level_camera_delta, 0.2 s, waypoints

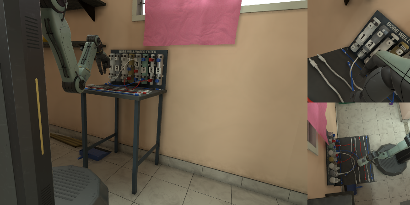R -390 39 1294, 6 98 17, 16 -18 97, 16, tips 19 32 148, 20 80 150, 8 53 90, -13 48 80. Base. Camera 887, 1 20 98, 100 -5 0

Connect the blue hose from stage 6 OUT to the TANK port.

R568512478510514537501t500500500i500500500m500500500r500500500 B500500500
